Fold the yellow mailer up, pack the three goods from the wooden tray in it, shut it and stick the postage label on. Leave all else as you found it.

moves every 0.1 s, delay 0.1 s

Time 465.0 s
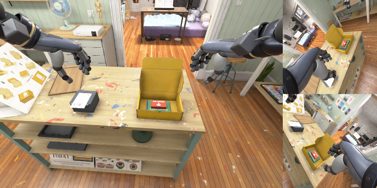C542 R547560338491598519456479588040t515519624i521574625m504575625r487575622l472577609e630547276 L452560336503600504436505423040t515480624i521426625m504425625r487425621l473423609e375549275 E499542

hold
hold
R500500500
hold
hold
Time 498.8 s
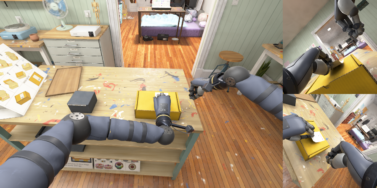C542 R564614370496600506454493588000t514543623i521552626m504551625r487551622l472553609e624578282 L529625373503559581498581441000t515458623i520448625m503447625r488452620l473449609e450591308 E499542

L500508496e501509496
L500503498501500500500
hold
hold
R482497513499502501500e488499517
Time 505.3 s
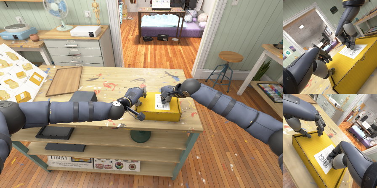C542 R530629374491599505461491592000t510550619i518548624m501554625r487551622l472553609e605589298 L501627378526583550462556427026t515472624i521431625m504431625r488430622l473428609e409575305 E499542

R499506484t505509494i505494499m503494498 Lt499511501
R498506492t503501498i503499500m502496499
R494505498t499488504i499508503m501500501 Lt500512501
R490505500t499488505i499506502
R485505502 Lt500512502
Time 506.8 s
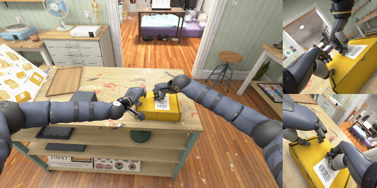C542 R523630383491599504461493592000t515548617i525552626m504548623r487550622l472553609e596589304 L501627378526582550462557427028t515474624i521431625m504431625r488430622l473428609e409575306 E499542

R503506528 Lt499516501
R503507519
R502507508 Lt499516502
Lt499517502
Ri501502501
R502505502 L500506500
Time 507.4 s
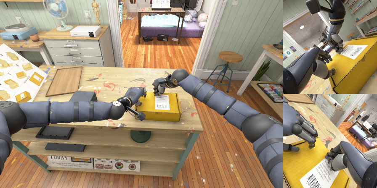C542 R523629392490599504461492592000t515547617i525551626m504547623r487551622l472553609e590588308 L501627378526582550462557427028t515475624i521431625m504431625r488430622l473428609e409575306 E499542

R502499502t496495503 L499496500t498517501e498491501
R502491502i500501500 L498484499499501501500e496481502
R501483501 L496476497500502500500e490477499
R500479499t497497501i499500500m500501500 L492472492t501495500e487480496
R500478499t498495501i500504501m500502500r500503500l500503500 L482475485500501500500t501487499
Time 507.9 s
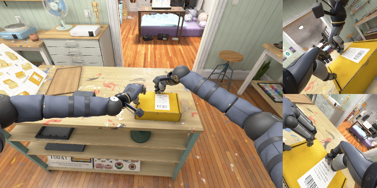C542 R523625391491600504461493592000t512543620i524549625m503552626r487551622l472553609e590586307 L500619376527583549461556427044t513491625i521431625m504431625r488430622l473428609e407568304 E499542

R500481497501501500500t498490501i499510502m500507500r500508500l499507500 L472480480t502497499i500498500m500498500r500498500l500497500
R498489484506505500500t500487502i499512501m501510500r500508499l500509500 L465485477t501494499i500497500m500497500
R496497469512509500500i500513502r500508500l500507500 L462487475e462487472
R495501460515511501500t502495502i500511501r500505500l501505500 L461487473
R495501459516511501500t502499502i499503499 L461486472t500501500i500497500m500497500r500497500l500497500
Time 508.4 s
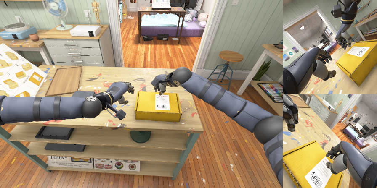C542 R523619383492598516470482593017t511530622i523562627m504561625r487560621l472562609e596586304 L484610365527583549461556427036t515480624i521428625m504428625r488428622l473426609e392561294 E499542

R494502460516511501500t502501501 L460487472t500502500
R493502461516511501500t502502501e506522483 L463489475
R494502461515511501500 L477494485
R495503461515511501500 L492498495
R495506463515511500500
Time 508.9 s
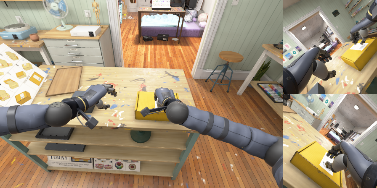C542 R521618363495589546489454588017t513531624i522562626m504562625r487562622l473564609e602598294 L467604353527583549461556427040t515481624i521426625m504426625r488425622l473423609e376557276 E499542

R495509465514510500500t501501500i499500499
R495519470512509500500t501501501i499499499e488525485
R495530476510508500500e489523484
R497538489507505500500e491519486
R499540501504502500500e494514489
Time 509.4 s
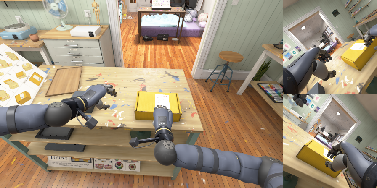C542 R518627348503576565504435576015t514532625i521562625m504562625r487562622l473564609e597612286 L467604353527583549460556427040t515481624i521426625m504425625r488425622l473423609e375557275 E499542

R501538510501501500500e495509493
R501532513e495505497
R501519508
R500507502
hold
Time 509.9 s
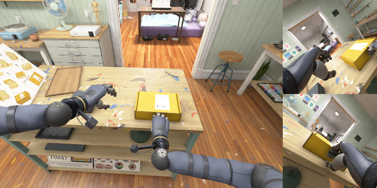C542 R519642352504574567505433574015t514532625i521562625m504562625r487562622l473564609e594616282 L467604353527583549460556427040t515481624i521426625m504425625r488425622l473423609e375557275 E499542

hold
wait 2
R500499501 L499500500
hold
R499499500
hold
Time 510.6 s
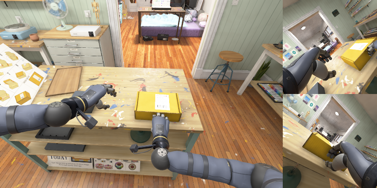C542 R518642352504574567505433574015t514532625i521562625m504562625r487562622l473564609e594616282 L467604353527583549460556427040t515481624i521426625m504425625r488425622l473423609e375557275 E499542

R500500500
R501500501
R501500507
R501500515
R501500522
R502500527
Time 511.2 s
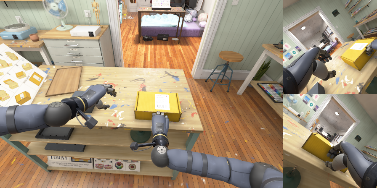C542 R518642355504574567505433574015t514532625i521562625m504562625r487562622l473564609e593616283 L467604353527583549460556427040t515481624i521426625m504425625r488425622l473423609e375557275 E499542

R503500530e496492512
R503500529e495492513
R502500528e494493511
R502500528e493494510
R503500529m499501500e493494511
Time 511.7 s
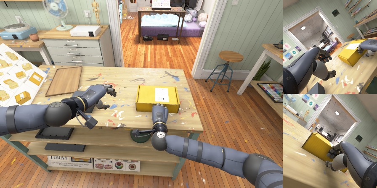C542 R519642370504574567505433574015t514532625i521562625m504561625r487562622l473564609e591613289 L467604353527583549460556427040t515481624i521426625m504425625r488425622l473423609e375557275 E499542

R503499529
R503499529
R502499529
R502500528
R502500528e489492512
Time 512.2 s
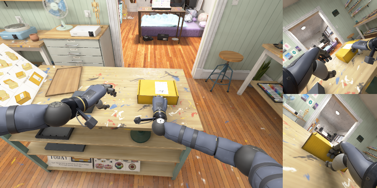C542 R520642386504575567505433574015t514532625i521562625m503561625r487562622l473564609e586610294 L467604353527583549460556427040t515481624i521426625m504425625r488425622l473423609e375557275 E499542

R503500529m501502501
R502500529
R502500528
R502499528
R503499528
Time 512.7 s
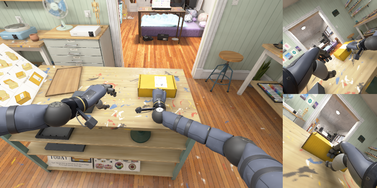C542 R521642402504575567505433574015t514532625i521562625m504562625r487562622l473564609e579606300 L467604353527583549460556427040t515481624i521426625m504425625r488425622l473423609e375557275 E499542

R503499529
R502500529e478489513
R502500526e478488512
R502500516m499500500
hold
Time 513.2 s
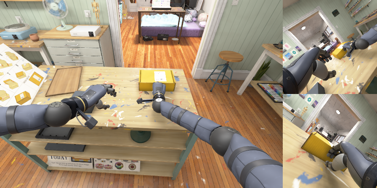C542 R522642417504575567505433574015t514532625i521562625m504562626r487562622l473564609e568602306 L467604353527583549460556427040t515481624i521426625m504425625r488425622l473423609e375557275 E499542

R500499500
hold
R500499499 L498500498499500500500
R500498493500496500500m501500500 L484499490495499502500
R501494487500493500500 L469497480491497505500e487479473
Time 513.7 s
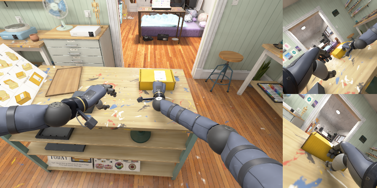C542 R523642418504575567505433574015t514532625i521562625m503562625r487562622l473564609e567601306 L466605353527583549460556427040t515481624i521426625m504425625r488425622l473423609e375557275 E499542

R502481483 L462495474489497506500e483476463
R500467483500498500500 L461496474489497506500e483486459
R500456483 L461497475488496506500e484498458
R499454482499499499500 L461498475488496506500e488507459
R495463484496494496500 L461498475488497506500
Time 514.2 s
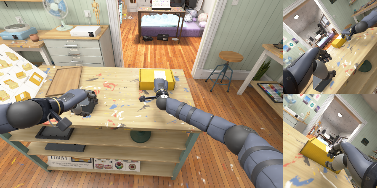C542 R523630410499574567500433574015t514532625i521562625m504562625r487562622l473564609e581598305 L447604340516593533461537416040t515481624i521426625m504425625r488425622l473423609e367550256 E499542

R490476485493489493500t501497500i500503500m500502500r500503500l500503500 L464498476489498506500
R488482487491486491500 L478498485492499504500
R487483487490486491500
R488483488490486491500 L499501500
R488484487490486491500t500497500i500503500m500503500r500503500l500503500e508467508
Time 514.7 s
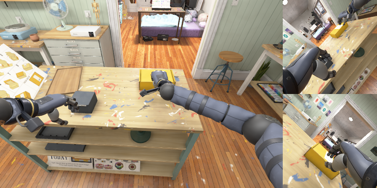C542 R518616402498582557477444580020t515529625i521564625m504564625r487565622l473567609e590587307 L433603330508598519462521410040t515481624i521426625m504425625r488425622l473423609e364554241 E499542

R487483486490486492500e505466508
R486482486490486492500e501467508
R487482487490486491500
R487483487490486491500t500497500i500503500m500503500r500503500l500503500
R487484487490486491500
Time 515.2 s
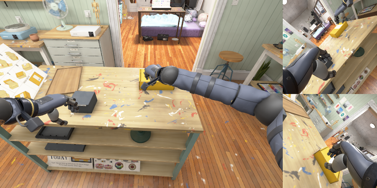C542 R511607394500591542449464578026t515526625i521567625m504567625r487568622l473570609e592569311 L433603330508598519462521410040t515481624i521426625m504425625r488425622l473423609e364554241 E499542

R486484486490486491500
R486483486490486492500
R486483486490486492500t500497500i500503500m500503500r500503500l500503500
R487484486491486491500
R486484486491486491500r500502500
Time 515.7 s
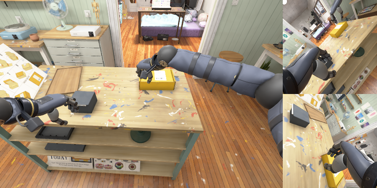C542 R504598386507596526426488566032t515523625i521571625m504570626r487571622l473573609e586556314 L433603330508598519462521410040t515481624i521426625m504425625r488425622l473423609e364554241 E499542

R486483487490486491500
R486483487490486491500t500497500i500503500m500503500r500503500l500503500
R486484486491486491500
R486484486491486491500i500502500r500502500
R486484486490487491500
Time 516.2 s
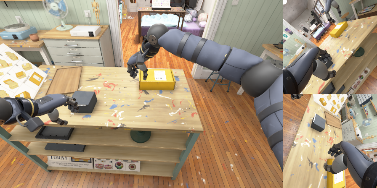C542 R497590378519597512411511544040t515520625i521575625m504575626r487575622l473577609e574549317 L433603330508598519462521410040t515481624i521426625m504425625r488425622l473423609e364554241 E499542

R486484486490487491500t500497500i500503500m500503500r500503500l500503500
R486484486491486491500
R486485486491486491500t500497500m500503500l500503500
R486484486491486491500t500497500i500502500m500502500r500502500l500502500
R487485487491487492500
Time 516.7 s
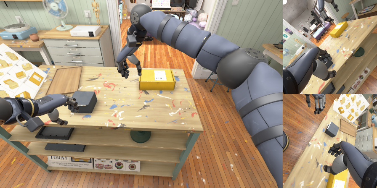C542 R490581370533594502407532517047t515516625i521578625m504578626r487579622l472581609e556543318 L433603330508598519462521410040t515481624i521426625m504425625r488425622l473423609e364554241 E499542

R492491492494492495500
R497497497
hold
hold
hold
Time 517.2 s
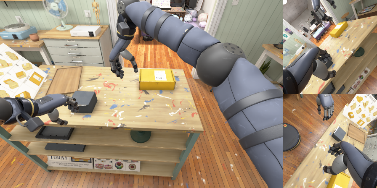C542 R487577366540591499409540502050t515514625i521579625m504579626r487580622l472582609e544540316 L433603330508598519462521410040t515481624i521426625m504425625r488425622l473423609e364554241 E499542

hold
R500498500 L500498500
R500493500e501489500 L500492500e500492500
R501484500e501481500 L501484500e500483500
R501477499e500477500 L501477499e500477500
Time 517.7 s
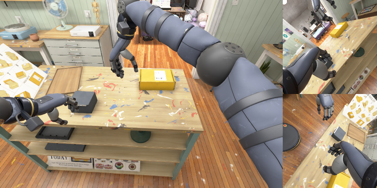C542 R487577366540591498409540502050t515514625i521579625m504579626r487580622l472582609e544539316 L433602330508598519462521410040t515481624i521426625m504425625r488425622l473423609e364554241 E499542

R501473499e498477499 L500472499e500478499
R500475500e498477499 L500475500e500479499
R499479500e500479500 L500480500e500480500
R500480500e500479500 L500480500e500479500
R500481500e500480500 L500480500e500480500
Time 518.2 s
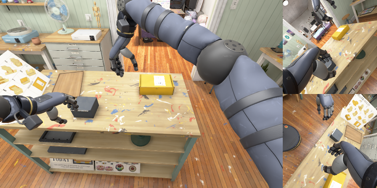C542 R487575366540592499408540502050t515514625i521579625m504579626r487580622l472582609e544538316 L433601330508598519462521410040t515481624i521426625m504425625r488425622l473423609e364554241 E499542

R501481500e500481500 L501480500e500480500
R500484499e501483501 L500485500e500481500
R500491500e503488501 L500491500e500486500
hold
hold
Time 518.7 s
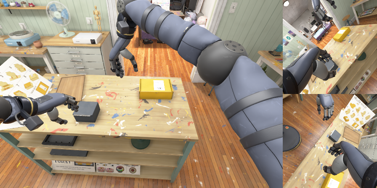C542 R487577366540592499408540502050t515514625i521579625m504579626r487580622l472582609e544539316 L433602330508598519462521410040t515481624i521426625m504425625r488425622l473423609e364554241 E499542

hold
hold
hold
B501500502
B502500508
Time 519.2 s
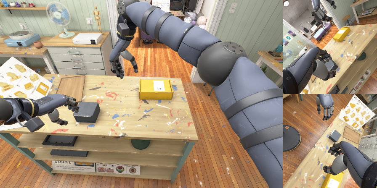C542 R487577366540592499408540502050t515514625i521579625m504579626r487580622l472582609e544539316 L433603330508598519462521410040t515481624i521426625m504425625r488425622l473423609e364554241 E499542

B504500516
B506500524
R498500500 B509500531
L499500500 B511500539
R499500500 L499500500 B512501545
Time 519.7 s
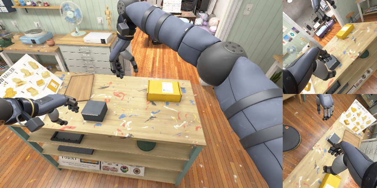C542 R487577366540592499408540502050t515514625i521579625m504579626r487580622l472582609e546539315 L433603330508598519462521410040t515481624i521426625m504425625r488425622l473423609e364554242 E499542

B513501551
B515501556
R499499499 L499499499 B517501562
B519501567
B520501572
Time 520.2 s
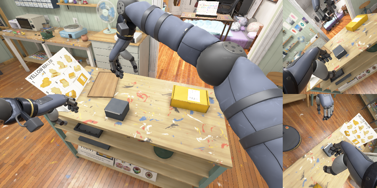C542 R486577366540592499408540502050t515514625i521579625m504579626r487580622l472582609e546539314 L433603330508598519462521410040t515481624i521426625m504425625r488425622l473423609e364555243 E499542

B521501576
B521502579
R499500499 B522502581
L499500499 B523502582
B523502583
